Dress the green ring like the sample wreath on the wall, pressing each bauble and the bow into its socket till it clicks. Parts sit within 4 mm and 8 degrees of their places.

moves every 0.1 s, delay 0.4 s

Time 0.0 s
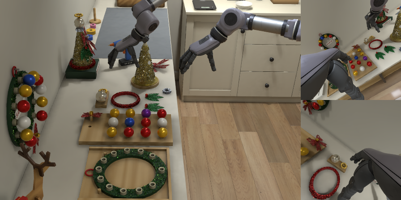C531 R471695652500600500400500503096t515488623i526605624m505606625r484606622l460602603e548599695 L541665584500600500600500497096t515512623i526395624m505394625r484394622l460398603e644616560

hold
B502503496
B506512486
B513524473
B520536459
B526545449
B530551441
B532553439
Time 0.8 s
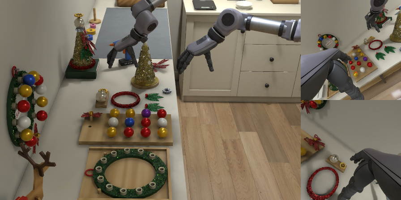C531 R468695654500600500400500507096t515488623i526605624m505606625r484606622l460602603e546599694 L535666583500600500600500493096t515512623i526395624m505394625r484394622l460398603e637617555

B532553438
B530552439
B527547445
B523539455
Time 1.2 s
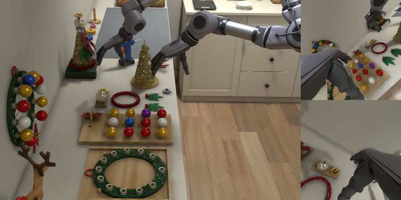C531 R453694660500600500403500523096t515488623i526605624m505606625r484606622l460602603e537598687 L508665579500600500597500477096t515512623i526395624m505394625r484394622l460398603e604617535

B517529466
B510518479
hold
hold
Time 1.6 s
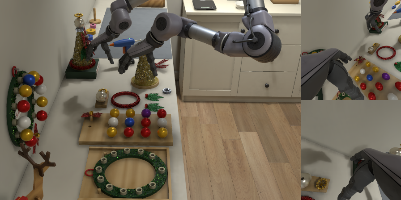C531 R440694668500600500408500539096t515488623i526605624m505606625r484606622l460602603e528599681 L482665580500600500592500461096t515512623i526395624m505394625r484394622l460398603e569617521

hold
hold
hold
hold
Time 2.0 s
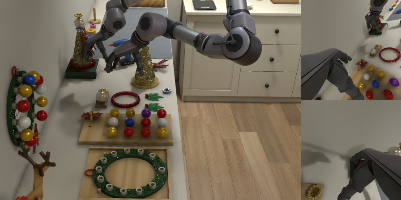C531 R438695671500600500409500542096t515488623i526605624m505606625r484606622l460602603e526599680 L476665581500600500591500458096t515512623i526395624m505394625r484394622l460398603e561616518

hold
Lr500504501
Lr502523499l503512505
Lr505557480l509542503
Lr504560455l513562480
Lr503540449l509549456
Ll504522455
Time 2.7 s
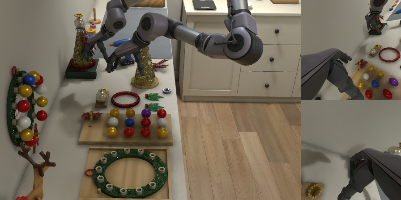C531 R438695671500600500409500542096t515488623i526605624m505606625r484606622l460602603e526599680 L476665581500600500591500458096t515512623i526395624m505394625r484396622l460398603e561616518

hold
Lr500500495l500500492
L502502501t500498501i500502501m500502500r500499497l500500497
L507506505500501500500t500494501i499505501m500506500
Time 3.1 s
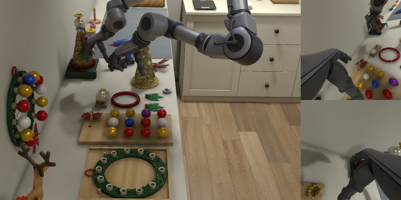C531 R438695671500600500409500542096t515488623i526605624m505606625r484606622l460602603e526599680 L476665581500600500591500458096t515512623i526395624m505394625r489460576l473463576e561616518

L514513509500503500500t500491501i499509501m500509500l500500499
L522521514500507500500t500490501i499510500m500511500r500500499
L529529518500510500500t500490500i499510500m500511500
L531533520500513500500t500489500i499510500m500511500
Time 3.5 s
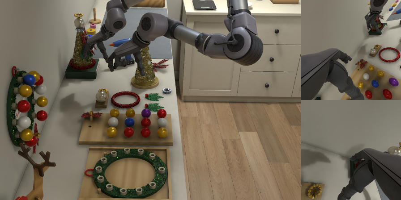C531 R438694671500600500409500542096t515488623i526605624m505606625r484606622l460602603e526599680 L477666581500600500591500458096t515511623i526396625m505395625r489460567l473462560e564619521

L531536520500515500500t500489500i499510500m500511500
L530538519500515500500t500489500i499511500m500511500
L528539518500515500500i500502500m500503500
L526541517500515500500t500501500i500500499m500501500
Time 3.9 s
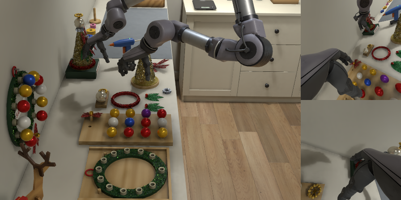C531 R438695671500600500409500542096t515488623i526605624m505606625r484606622l460602603e526599680 L487676587500600500585500448075t515499624i525408626m505408625r489460566l473462560e580627537

L523542515500514500500t499500500i500502500m500502500
L521542513500513499500t500497500i500505500m500504500
L518537511500511500500t501481498i499508500m500508499r500500499l500500499
L512528508500507500500t501500500i500501500m500501500
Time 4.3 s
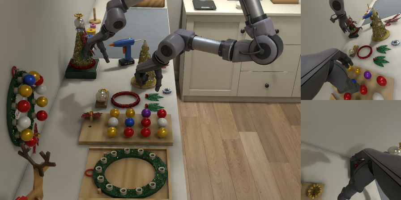C531 R438695671500600500409500542096t515488623i526605624m505606625r484606622l460602603e526599680 L500692595500600500572500430054t515487624i524418626m505418625r489460566l473462560e591630551

L508519505t500501500i500499500m500500501r500500501l500500501
L503509502i500498500m500498500r500500501l500500501
hold
hold
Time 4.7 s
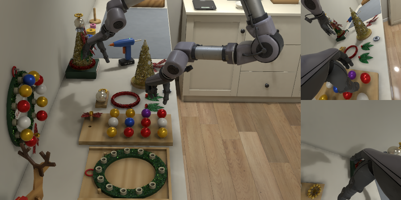C531 R438694671500600500409500542096t515488623i526605624m505606625r484606622l460602603e526599680 L508709600500600500559500419041t515479624i523423625m505423625r489460565l473462559e593632558

L500506499
L501513499
L501520499
L501522500t500498500i500502500m500501500
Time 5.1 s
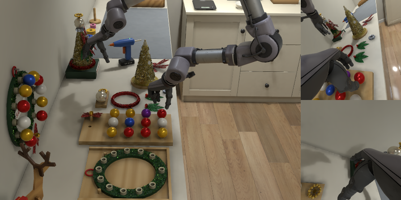C531 R438695671500600500409500542096t515488623i526605624m505606625r484606622l460602603e526599680 L509712601500600500558500418048t515484624i523421625m505422625r489460566l473462560e593633559

L500518500t500494500i500505500m500505500
L500513500t500491500i499508500m500508500
L500507500t500494500i499510500m500510500
Lt500496500i500505500m500504500
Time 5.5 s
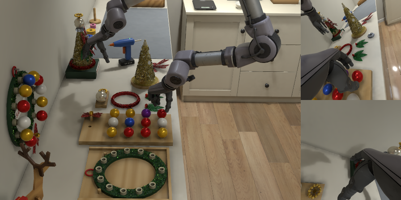C531 R438695671500600500409500542096t515488623i526605624m505606625r484606622l460602603e526599680 L510719600500600500558500418048t515484624i523422625m505422625r489460566l473462560e590634560

Lt500499500i500501500m500499500
Lt501489498i500503499m500502499r500500498l500500498
L501499500t502480495i499508498m500507498r500500497
L500496500t502475493i499512497m500511497l500500497
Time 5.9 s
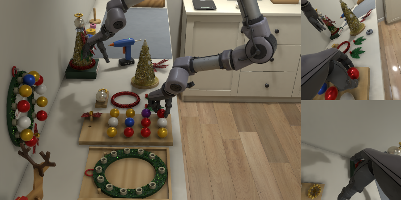C531 R438694671500600500409500542096t515488623i526605624m505606625r484606622l460602603e526599680 L510723600500600500558500418035t515479625i523429626m505429625r489460566l473462560e589635561

L500487500t502477493i499513497m500511496r500500497
L499477498t502477493i499515496m500512496r500500497l500500498
L499466490500498500500l500500498
L498461480500495500500r500500497l500500498
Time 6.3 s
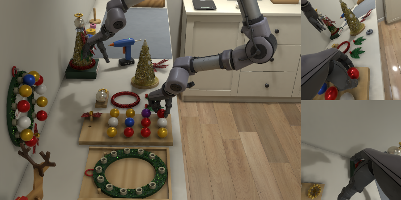C531 R438695671500600500409500542096t515488623i526605624m505606625r484606622l460602603e526599680 L510723600500600500558500418033t515477624i523428626m505429625r489460564l473462558e590635561

L498469470500489500500t502476493i499514497l500500498
L497481464500484500500r500499497l500499498
L497491463501482500500
L496496465501481500500t503476493r500499498l500499498
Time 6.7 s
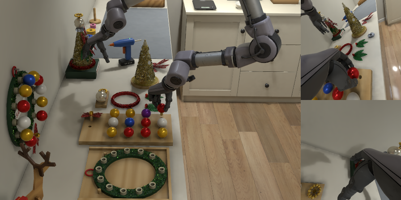C531 R438694671500600500409500542096t515488623i526605624m505606625r484606622l460602603e526599680 L509712598500600500560500420032t515476624i523429625m505430625r489460561l473462556e593630553

L497500466500481500500
L497501466499481501500
L497501466499481501500r500499499l500499499
L497501466499481500500
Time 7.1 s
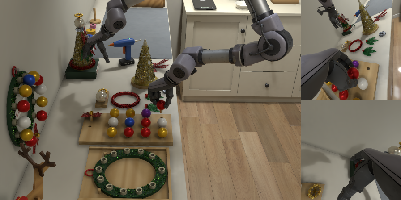C531 R438695671500600500409500542096t515488623i526605624m505606625r484606622l460602603e526599680 L508704583500600500576500435032t514476624i523429625m505430625r488459558l473462553e594622539

L497501466500481500500
L497501466500481501500
L498501465499480500500
L497500466499480500500
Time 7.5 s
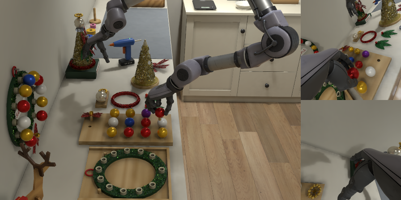C531 R438695671500600500409500542096t515488623i526605624m505606625r484606622l460602603e526599680 L506704569500600500591500459032t515476624i523429625m505430625r488458556l472461552e593616530

L496500466500481500500
L497500466500481501500
L497500466500481501500
L497501467500481500500
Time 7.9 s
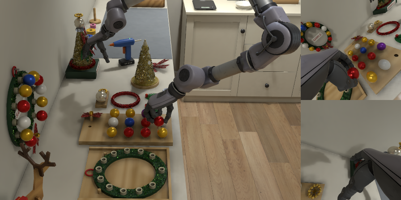C531 R438695671500600500409500542096t515488623i526605624m505606625r484606622l460602603e526599680 L504704554500600500599500485032t515476624i523429625m505430625r488458556l472460551e589611522

L496500466500481500500
L497500467500481500500
L498500466500481500500
L497500466500480500500
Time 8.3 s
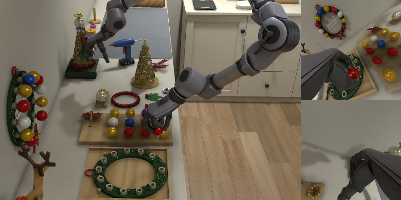C531 R438695671500600500409500542096t515488623i526605624m505606625r484606622l460602603e526599680 L502704539500600500599500513032t515476624i523429625m505430625r488458556l472460551e584605515

L497500466499481500500
L497500466499481500500
L497501462499482500500t504476493r500499500l500499499
L496504458500482500500
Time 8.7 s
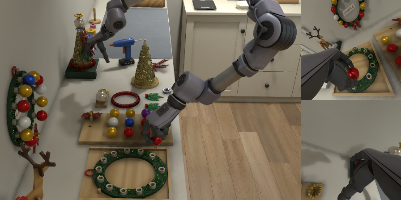C531 R438695671500600500409500542096t515488623i526605624m505606625r484606622l460602603e526599680 L500704525500600501592500540032t515476624i523429625m505430625r488458556l472460551e579602511

L496514460500487500500
L496523465499493500500
L498526478499497500500
L500522491
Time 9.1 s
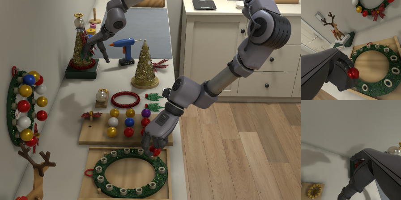C531 R438695671500600500409500542096t515488623i526605624m505606625r484606622l460602603e526599680 L498705509500600500577500563032t515476624i523429625m505430625r488458556l472460551e572599508

L500513499
L500505500
hold
hold
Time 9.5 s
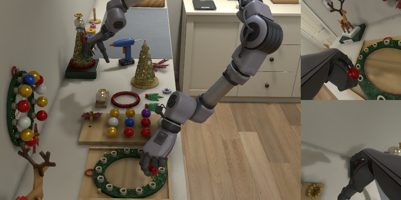C531 R438695671500600500409500542096t515488623i526605624m505606625r484606622l460602603e526599680 L496714497500600500571500571032t516477624i523429625m505430625r488457556l472459551e571608513

hold
hold
hold
L501500501
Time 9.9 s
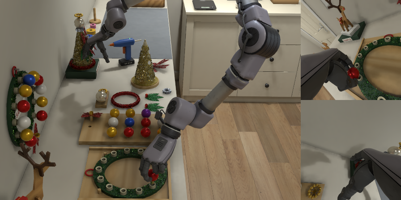C531 R438695671500600500409500542096t515488623i526605624m505606625r484606622l460602603e526599680 L497716497500600500571500571032t516477624i523429625m505430625r488457556l472459551e571610514

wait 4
L499501500
L499503500
L499504501
L500505500
L500506500
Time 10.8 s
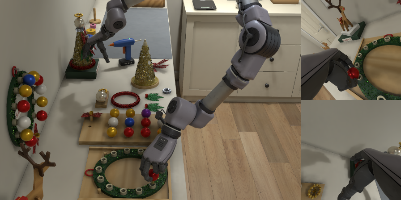C531 R438695671500600500409500542096t515488623i526605624m505606625r484606622l460602603e526599680 L497716497500600500571500571032t516477624i523429625m505430625r488457556l472459551e571610514

L500506500
L500506500
L500505500
L500506500
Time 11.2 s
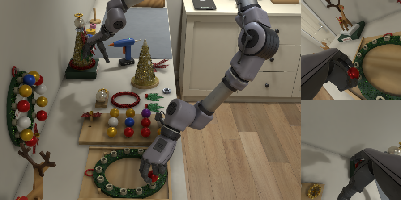C531 R438695671500600500409500542096t515488623i526605624m505606625r484606622l460602603e526599680 L496718497500600500571500571032t516477624i523429625m505430625r488457556l472459551e571612516

L500506500
L500500501
L501499501
hold
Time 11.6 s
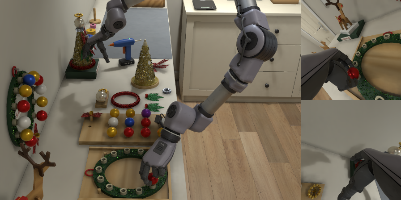C531 R438694671500600500409500542096t515488623i526605624m505606625r484606622l460602603e526599680 L496720497500600500571500571032t516477624i523429625m505430625r488457556l472459551e571614518

L500500500t501476493
hold
hold
L500499500
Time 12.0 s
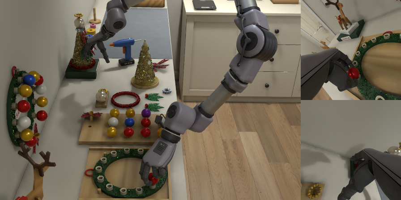C531 R438694671500600500409500542096t515488623i526605624m505606625r484606622l460602603e526599680 L497720497500600500571500571032t515477624i523429625m505430625r488457556l472459551e571614518

L501498500
L500498500
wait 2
L500499500
Lt502481496i499510498m500508498
L500501500t501494499i500503499m500503499
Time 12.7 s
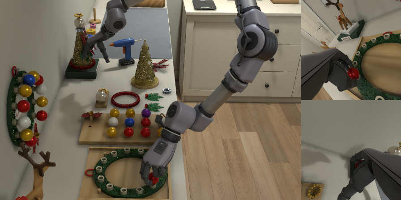C531 R438695671500600500409500542096t515488623i526605624m505606625r484606622l460602603e526599680 L497720498500600500571500571032t515477624i523429625m505430625r488457556l472459551e571614517

Lt500501500i500499500m500499500
L500500500
L500496500t500501500i500499500m500499500
L500486501
L501476505t500503500i500497500m500497500
L503475520t500506500i501494500m500494500r500501503l500501503
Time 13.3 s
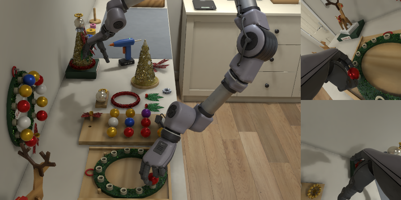C531 R438695671500600500409500542096t515488623i526605624m505606625r484606622l460602603e526599680 L497720498500600500571500571036t515479624i523427626m505428625r488457556l472459551e571614517

L505480536m500494500r500501505l500501504
L507491548r500501505l500501504
L507499552r500501505l500501505
L507503553r500501505
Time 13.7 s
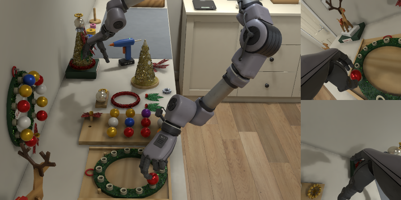C531 R438695671500600500409500542096t515488623i526605624m505606625r484606622l460602603e526599680 L497712501500600499571501571041t515481624i523425626m505426625r488457557l472460551e573606512

L507503553r500501504l500501504
L508503554l500501502
L507503555
L507503554
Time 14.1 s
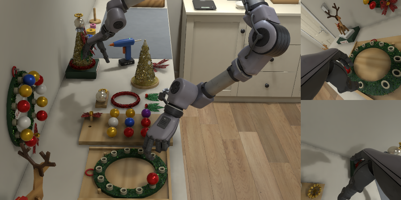C531 R438695671500600500409500542096t515488623i526605624m505606625r484606622l460602603e526599680 L501710522500600499571501571048t515485624i523421625m505422625r489459563l473461557e582613520

L507503552
L507503549
L506503546
L505502536
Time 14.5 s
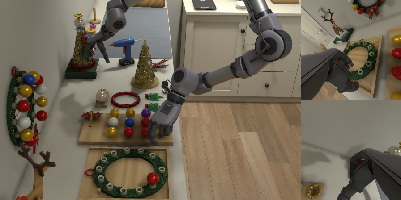C531 R438694671500600500409500542096t515488623i526605624m505606625r484606622l460602603e526599680 L505711545500600499571501571049t515485624i523421625m505422625r489459566l473462559e592625540

L504502525
L502501511
hold
hold
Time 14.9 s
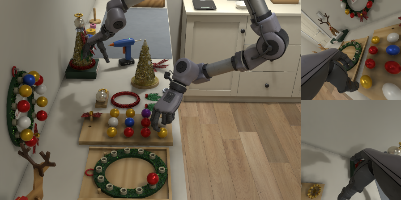C531 R438694671500600500409500542096t515488623i526605624m505606625r484606622l460602603e526599680 L508712564500600499571501571049t515485624i523421625m505422625r489459566l473462559e598630561

L500500500
hold
L500504500
L500510499
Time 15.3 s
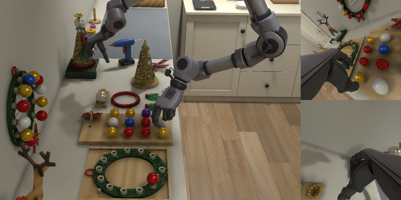C531 R438695671500600500409500542096t515488623i526605624m505606625r484606622l460602603e526599680 L509712567500600500571500571049t515485624i523421625m505422625r489459566l473462559e599631564

L500517499
L500522500
L500521500t500496500i500504500m500503500
L500517500t500493500i499507500m500507500
L500510499t500490500i499510500m500510500
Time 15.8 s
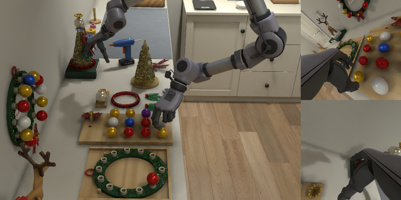C531 R438695671500600500409500542096t515488623i526605624m505606625r484606622l460602603e526599680 L509716566500600500571500571049t515485624i523421625m505422625r489459566l473462559e597632564

Lt500498500i500501500m500501500
L500501500t501491498i500504499m500503499r500500499l500500499
Lt502482495i499508497m500506497r500500497l500500497
L500500500t502477493i499513497m500511496
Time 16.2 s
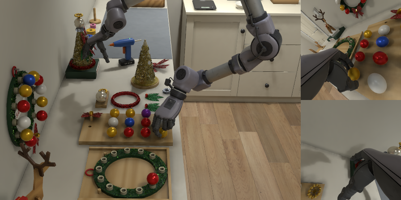C531 R438695671500600500409500542096t515488623i526605624m505606625r484606622l460602603e526599680 L509723566500600500571500571037t515479624i523427626m505428625r489459566l473462559e594633565

L499498500t502479494r500500497
L499492500t502479494i499514497m500511497r500500497l500500498
L500483500l500500498
L500473496500499500500r500500497l500500498
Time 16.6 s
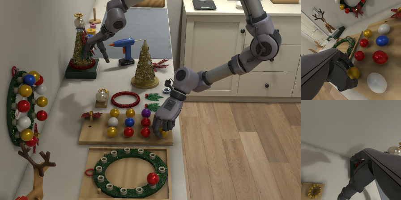C531 R438695671500600500409500542096t515488623i526605624m505606625r484606622l460602603e526599680 L509723566500600500571500571033t515476624i523427625m505429624r489459563l473462557e594633565

L498463488m500510497r500499497l500499498
L494463476500496500500
L490472463500492500500t502478494r500499498l500499498
L487484455500490500500
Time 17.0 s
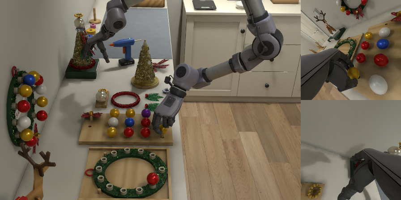C531 R438695671500600500409500542096t515488623i526605624m505606625r484606622l460602603e526599680 L509717566500600500570500571033t515476624i523428625m505430625r489459560l473462554e597632563

L486493450500489500500r500499498l500499498
L486498449500489499500
L486500448499489499500
L486500448499488500500
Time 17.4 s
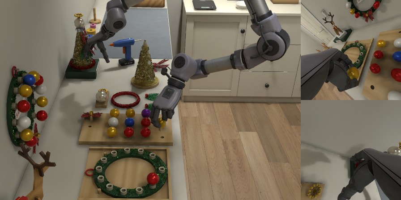C531 R438695671500600500409500542096t515488623i526605624m505606625r484606622l460602603e526599680 L505705552500600500563500578033t515476624i523428625m505430625r488458557l473461552e594627547

L487500449499488500500
L486499449499489500500
L486499450500489500500
L487501450500489500500
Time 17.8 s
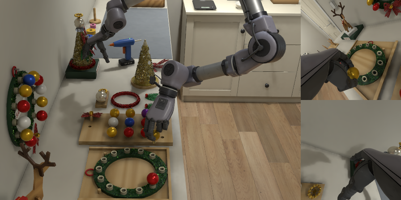C531 R438694671500600500409500542096t515488623i526605624m505606625r484606622l460602603e526599680 L498704530500600500549500587033t515476624i523428625m505430625r488457556l472460551e580620527

L487502449499489500500
L488509454499491500500
L489520462500495500500
L493526475
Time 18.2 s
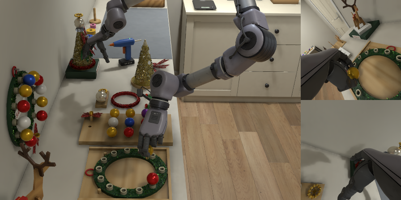C531 R438695671500600500409500542096t515488623i526605624m505606625r484606622l460602603e526599680 L491704509500600501534499594033t515476624i523428625m505430625r488457556l472460551e567611515

L498525489
L500518498
hold
hold
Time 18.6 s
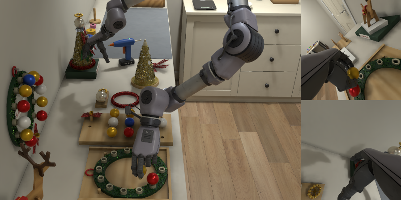C531 R438695671500600500409500542096t515488623i526605624m505606625r484606622l460602603e526599680 L486711492500600501525499597033t515476624i523428625m505430625r488457556l472460551e559614516

hold
hold
L500501501
L500503501
